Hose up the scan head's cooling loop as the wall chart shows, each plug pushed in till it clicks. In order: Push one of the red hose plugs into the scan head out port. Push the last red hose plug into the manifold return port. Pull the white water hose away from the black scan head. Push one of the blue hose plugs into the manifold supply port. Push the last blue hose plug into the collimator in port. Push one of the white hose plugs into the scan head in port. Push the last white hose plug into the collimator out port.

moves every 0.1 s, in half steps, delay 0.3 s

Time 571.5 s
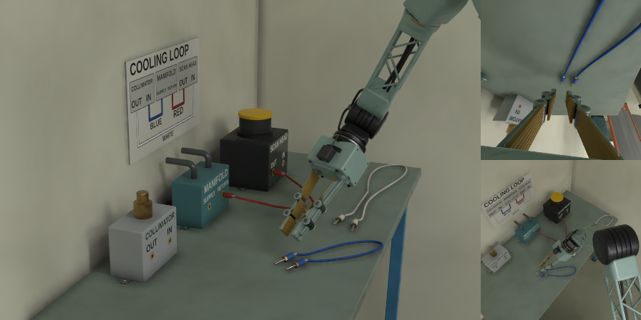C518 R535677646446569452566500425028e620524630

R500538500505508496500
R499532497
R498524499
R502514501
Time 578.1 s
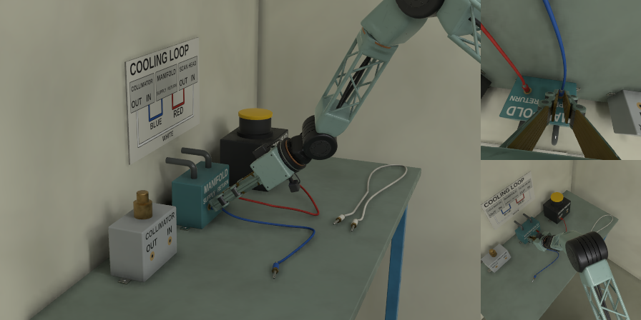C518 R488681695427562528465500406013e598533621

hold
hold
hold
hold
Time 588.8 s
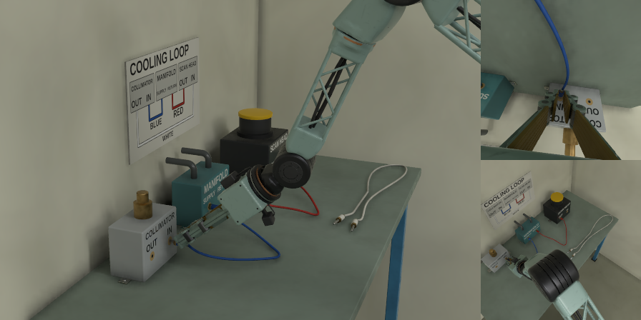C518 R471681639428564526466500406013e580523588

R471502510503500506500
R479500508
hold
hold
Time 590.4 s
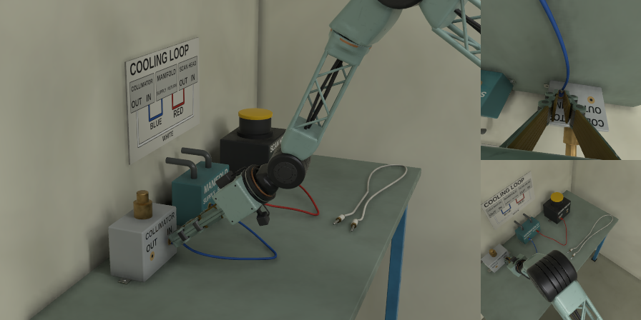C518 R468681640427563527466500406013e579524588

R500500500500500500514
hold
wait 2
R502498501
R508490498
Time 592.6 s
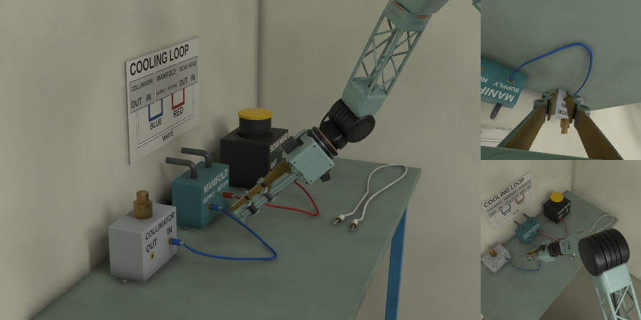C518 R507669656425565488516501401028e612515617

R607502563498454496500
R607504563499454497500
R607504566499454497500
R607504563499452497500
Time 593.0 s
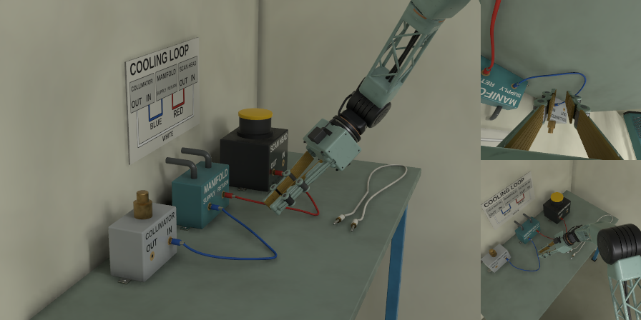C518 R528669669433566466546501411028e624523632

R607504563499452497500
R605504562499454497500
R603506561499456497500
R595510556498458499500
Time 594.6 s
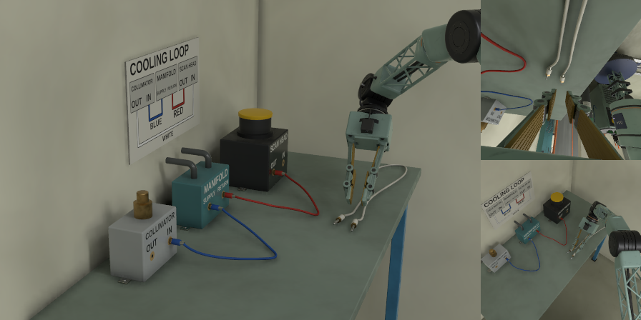C518 R581677701478569431595500469028e638564662

R498540496
R498540499
R500536500
R500528500502500501500
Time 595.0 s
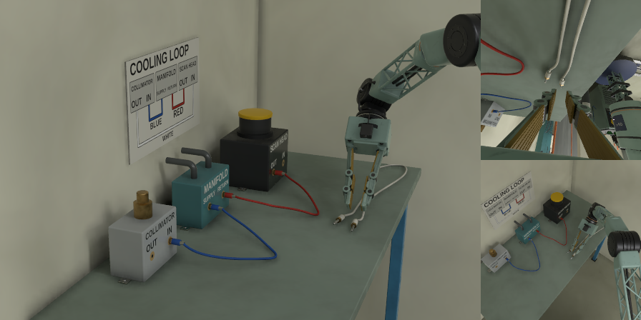C518 R580681700479569431595500470028e637567663

R500522500
R500512500
R500504500500500500500
hold
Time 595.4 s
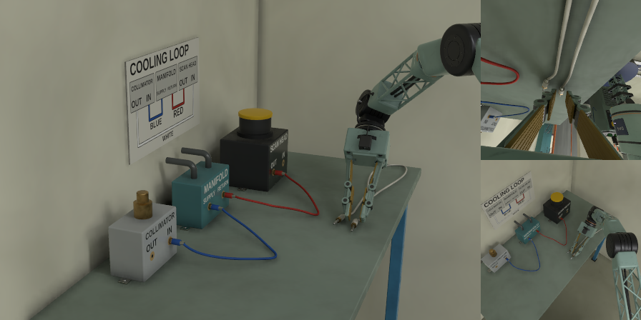C518 R580689700479568430596500470028e636572664

R500500500500500500472
hold
hold
hold
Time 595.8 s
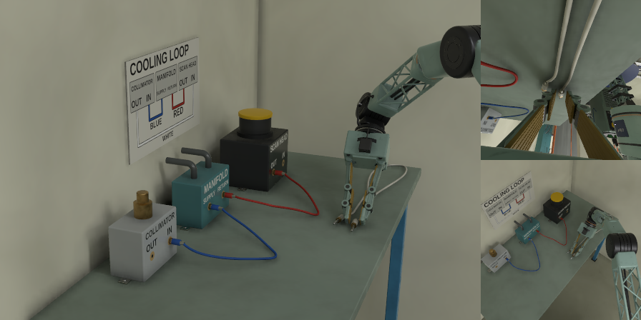C518 R580691700479568430596500470028e636573664

hold
hold
hold
hold
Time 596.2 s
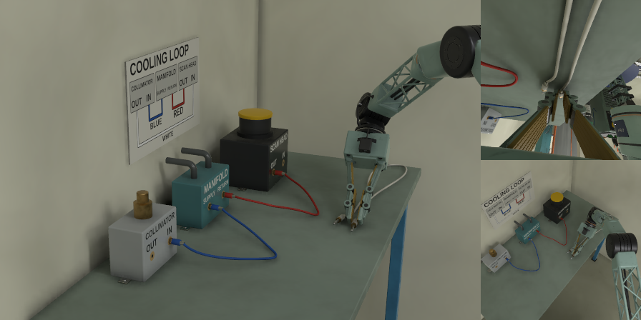C518 R580691700479568430596500470013e636573664

R498490503
R498476508
R495454516500506500500
R492442525500512500500
R490450545499526502500
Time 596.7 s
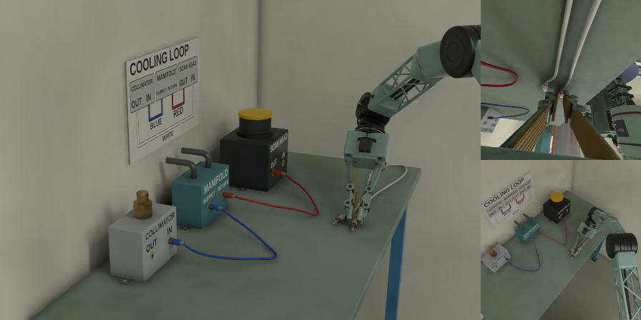C518 R580690700478568430596500470013e636573664

R484468563498538503500
R483486576495546504500
R480496581497550505500
R481498584500552504500
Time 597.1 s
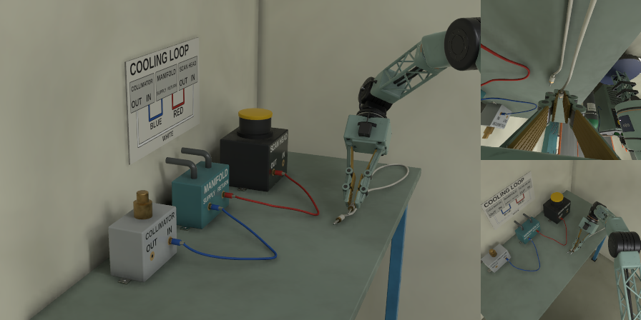C518 R578679706473569433592499462013e639568664

R480496586501554505500
R480496588502554504500
R480496588502554504500
R481496587503552502500
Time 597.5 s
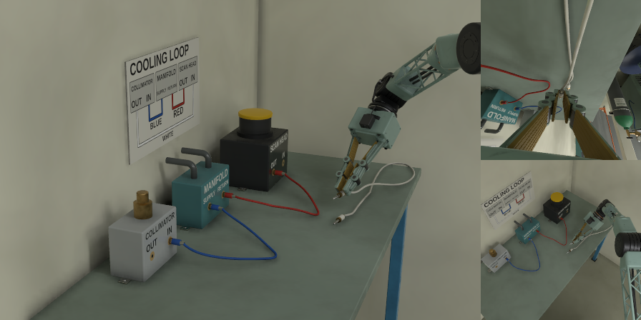C518 R574677722451567443575498434013e648571668

R481496587503552502500
R480496588503554502500
R480498586503554502500
R481496587506554501500
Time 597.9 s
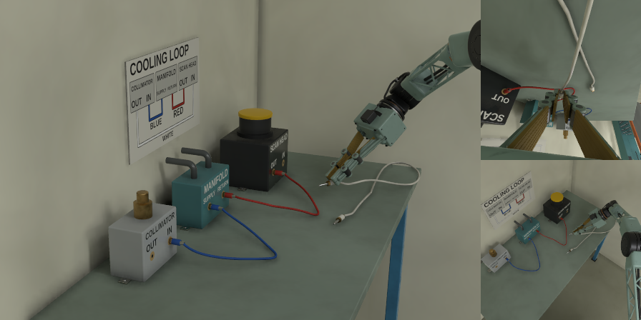C518 R570676741434565464546498411013e654569669

R481496587506552501500
R482494585504552500500
R481498584503552499500
R478502573504548500500
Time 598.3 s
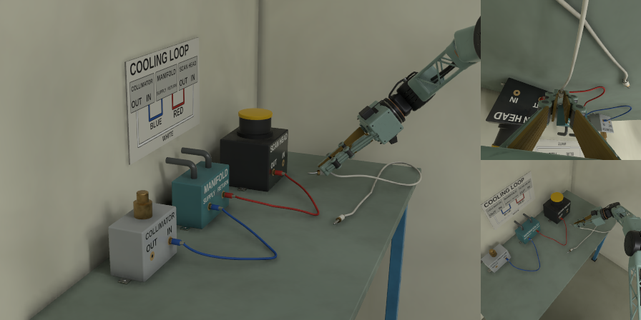C518 R566675759424564490512498401013e656564668

R473510561504540500500
R465518547505528499500
R461524538504516498500
R465524524503508499500
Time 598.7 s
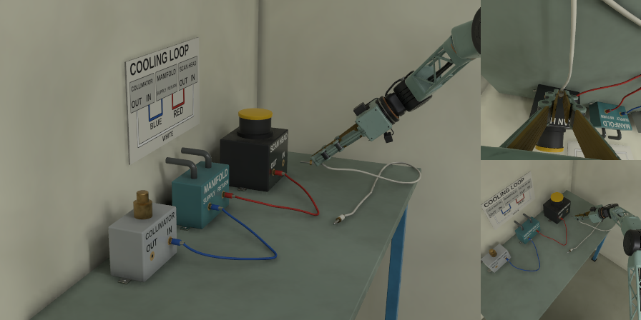C518 R561675776424564515478498402013e653560666

R476520514
R488510505
hold
hold
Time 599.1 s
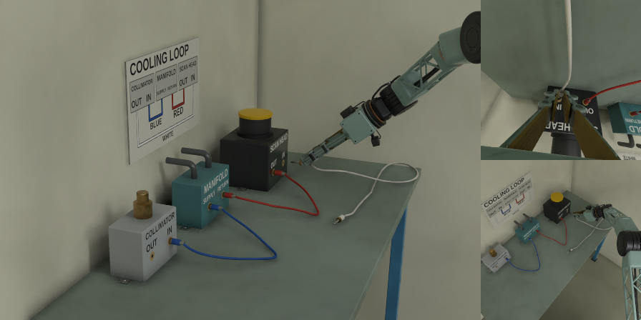C518 R554679784428564525466499406013e647565666

hold
R494502503500496500500
R490502506500494500500
R484502507
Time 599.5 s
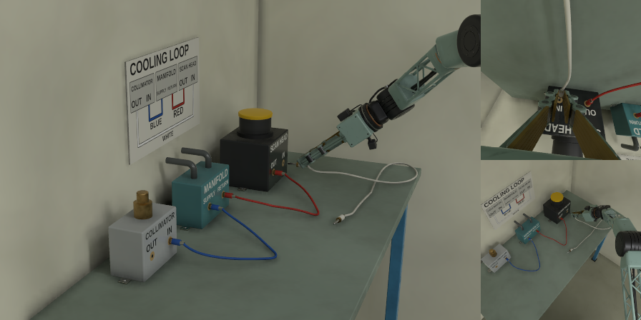C518 R553680785427563527465500406013e646566666

R480500507502498501500
R479500508
R479500508
R478500506
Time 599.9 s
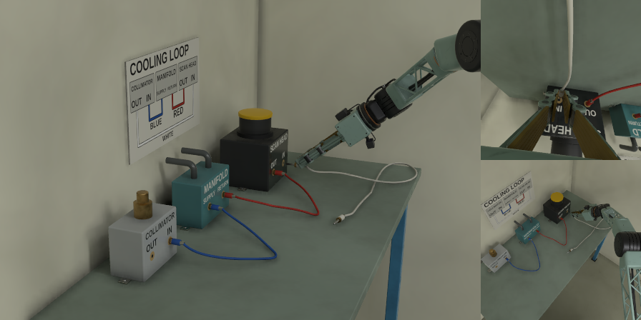C518 R551681786427564524468500405013e645570667

R478504506501500503500
R480502507
R477502507501500503500
R479500508502500504500
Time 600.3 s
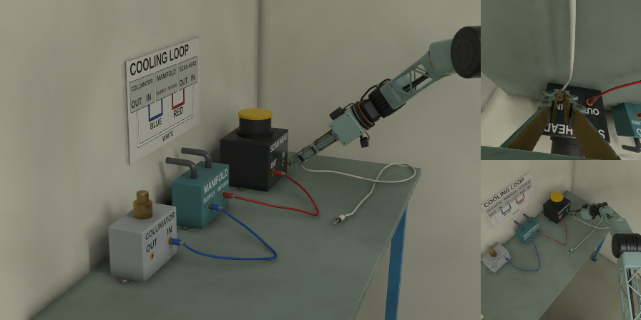C518 R546681788427564524468500405013e643574667

R473500510
R471500510
R470502512503500506500
R476502509505502508500
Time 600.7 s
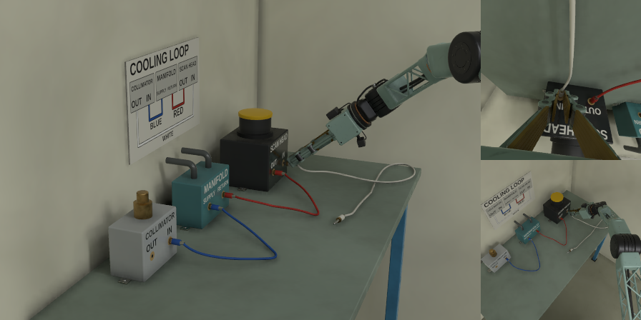C518 R544681788427564524468500405013e642577667

hold
hold
R492500502499500497500
R496500500501500498500
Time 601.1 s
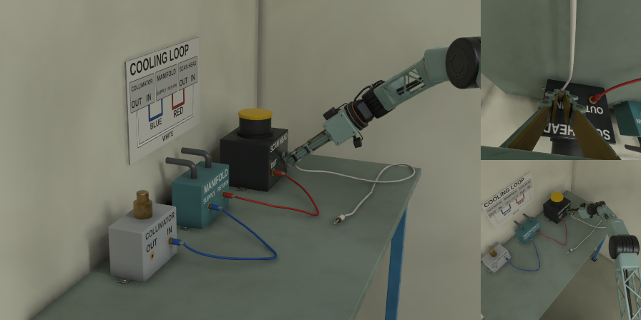C518 R542681789425562524469500405013e641579668

R499500497
R502500497
hold
hold
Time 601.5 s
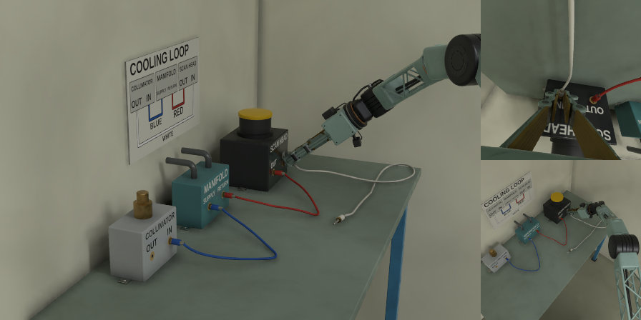C518 R542681789427564525468501405013e640578667

hold
hold
hold
hold
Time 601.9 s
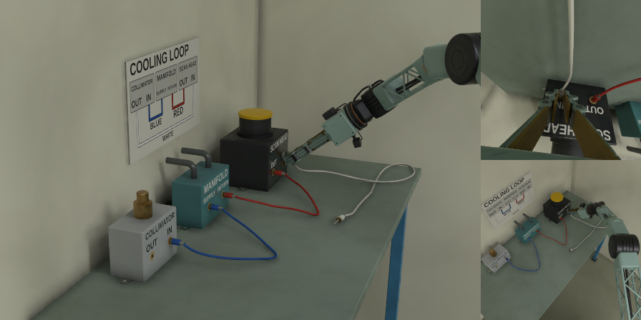C518 R542681789427564525468501405013e640577667

hold
hold
hold
hold
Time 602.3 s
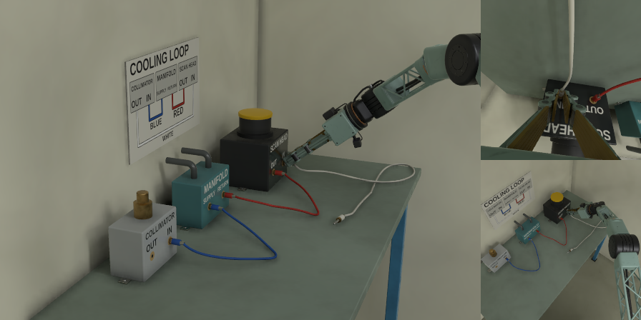C518 R542681789427564525468500405013e640578667

hold
hold
hold
hold
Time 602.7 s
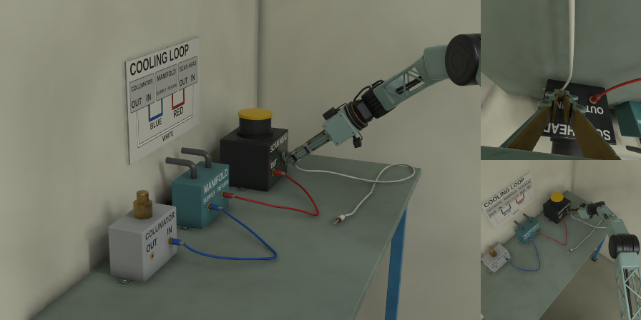C518 R542681789427564525468500405013e640578667

hold
hold
hold
hold
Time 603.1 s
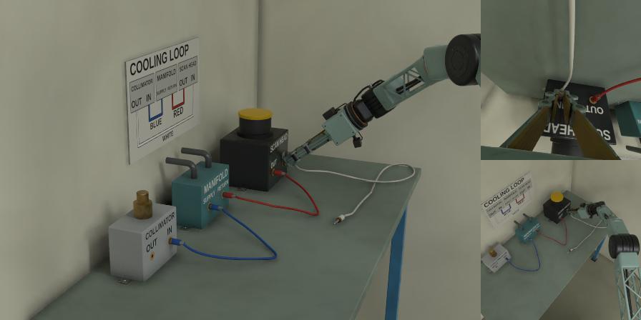C518 R542681789427564525468500405013e640578667

hold
hold
hold
hold
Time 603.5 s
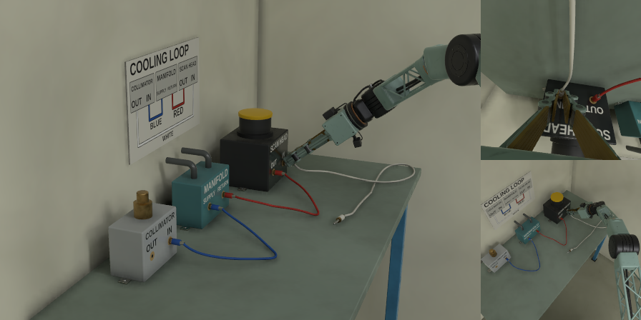C518 R542681789427564525468500405013e640578667

hold
hold
hold
hold
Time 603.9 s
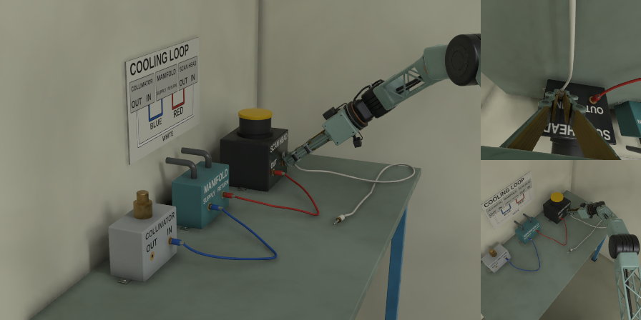C518 R542681789427564525468500405013e640578667

hold
hold
hold
hold
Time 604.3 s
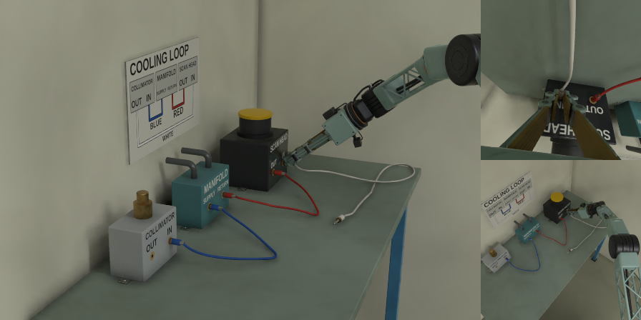C518 R542681789427564525468500405013e640578667

hold
hold
hold
R501498498498498496515
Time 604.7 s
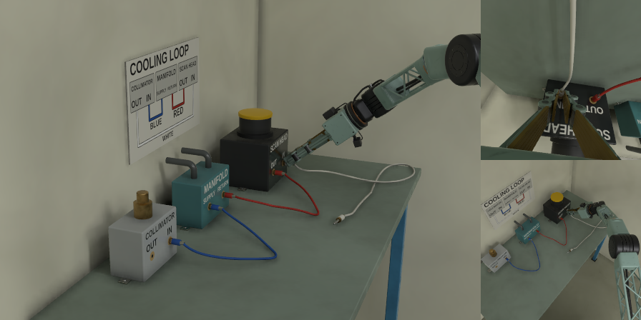C518 R542681789427564525468500405013e640578667

hold
hold
hold
hold
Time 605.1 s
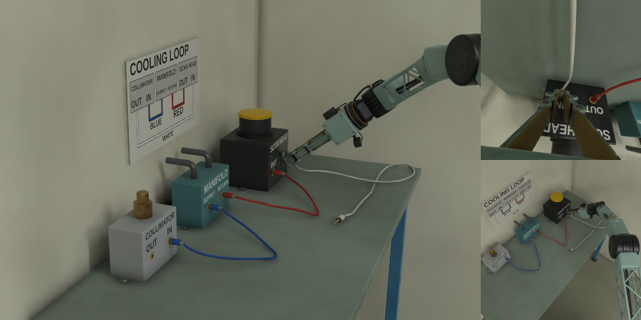C518 R542681789427564525468500405013e641578667

hold
R503496499
R508486498
R518472492500498500500
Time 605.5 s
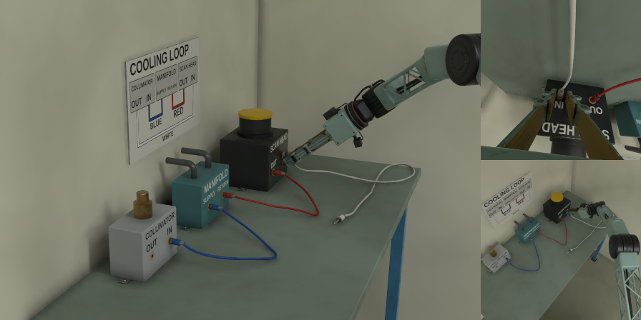C518 R542681789427563524469500405028e641578667

R531454483500492500500
R540448468500482500500
R540460440498468499500
R537480415497454498500
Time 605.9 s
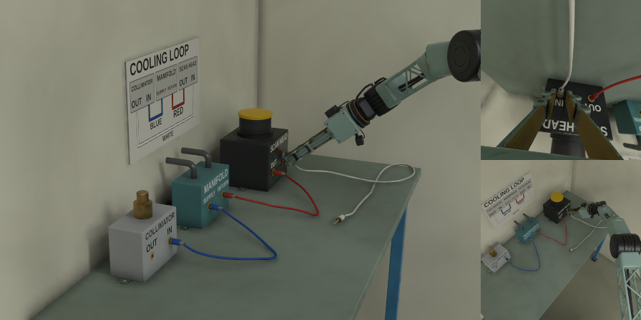C518 R544678788426563524469500405028e642574667

R537492394497444498500
R538496385496440500500
R537498382496438500500
R538502381494436499500
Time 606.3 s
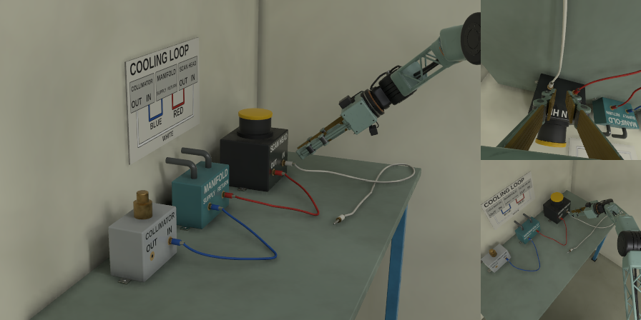C518 R552670776423563510488502401028e649565666

R538500381494436499500
R538502381494436499500
R539502379492436498500
R539502383492438498500
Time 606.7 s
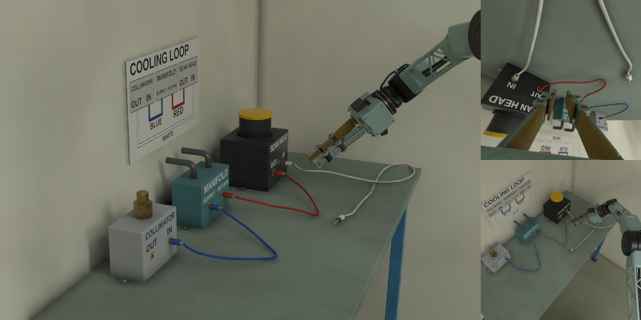C518 R560669751426564480529503404028e652563667

R534502395495442497500
R529510408495448497500
R522522427495456497500
R518534450495468497500
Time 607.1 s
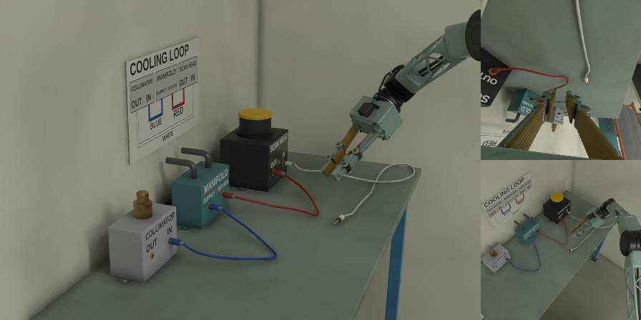C518 R569669726441564451565502424028e650563666

R510534471495480497500
R503526488
R501514498
R500506500
